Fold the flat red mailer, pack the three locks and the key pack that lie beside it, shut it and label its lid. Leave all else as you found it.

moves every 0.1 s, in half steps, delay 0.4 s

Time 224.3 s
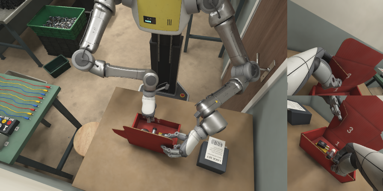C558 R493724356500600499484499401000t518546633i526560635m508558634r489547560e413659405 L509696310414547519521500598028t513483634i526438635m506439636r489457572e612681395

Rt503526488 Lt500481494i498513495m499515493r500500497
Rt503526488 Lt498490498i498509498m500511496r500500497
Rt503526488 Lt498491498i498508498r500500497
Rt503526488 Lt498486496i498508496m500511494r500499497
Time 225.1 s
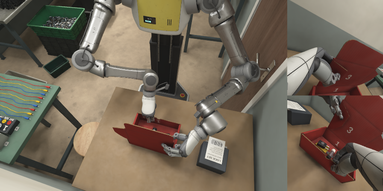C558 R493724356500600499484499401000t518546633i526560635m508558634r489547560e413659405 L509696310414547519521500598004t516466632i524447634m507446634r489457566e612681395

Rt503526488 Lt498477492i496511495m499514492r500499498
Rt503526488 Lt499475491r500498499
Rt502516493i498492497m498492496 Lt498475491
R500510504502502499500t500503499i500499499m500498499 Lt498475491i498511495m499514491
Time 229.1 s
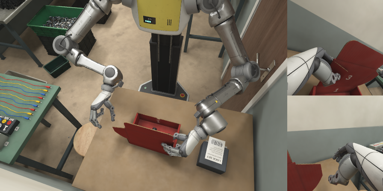C558 R440693336522573435417479448054t513516634i526586635m507586635r489543571e381662436 L509696310414547519521500598003t516467633i524448634m508447635r489453560e612681395

R490502492496516486500e530540503 Lt490476491
R496500498499508494500e519522500 Lt490476491
Lt490476491i498507497
Lt490476491
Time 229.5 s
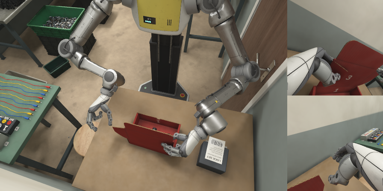C558 R436694332521567428406494467054t513516634i526586635m507586635r489543571e386668436 L509696309414547519521500598003t516467633i525449635m506448635r489453560e612681395

Lt490476491
R501498497498502501500 Lt490476491
R502498485500506500500 L499502503t490476491
R511498479500510500500 L499504503t490476491
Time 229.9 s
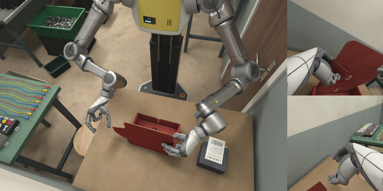C558 R435695331520564426403500475054t513516634i526586635m507586635r489543571e390673437 L509696310414547519521500598003t516467633i526448634m506447635r489453560e612681395

R527498495500516500500e553532475 L501506502t490476491
R537498520500518500500e566550489 L501508502t490476491
R536498537500518500500e565556503 L499510503t490476491
R536500541498514501500e560552511 L499512503t490476491
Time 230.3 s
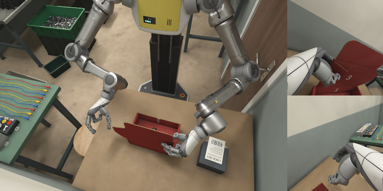C558 R435695328517564425403500478054t513516634i526586635m507586635r489543571e391674435 L509696310414547519521500598003t516467633i526448634m506447635r489453560e612681395

R542500535t499494501e557548513 Lt490477491
R548500525t498491501e554542512 Lt490477491
R553500515500494500500t498487501e553536510 Lt490477492
R551500504500488500500t498486501e540524509 Lt490477492
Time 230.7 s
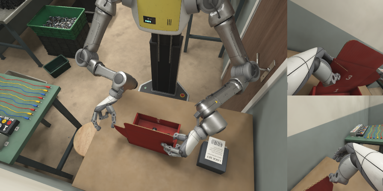C558 R441694333508564424400500490048t514522633i526586635m507586635r489543571e403683433 L509696309413547519521500598003t516467633i526448634m506448634r489453560e612681395

R541500494500478500500t498487500 Lt490477492
R531500489500470500500 Lt490477492
R521498485499466498500t499494500 Lt490477492
R517498485496464498500 Lt490476492
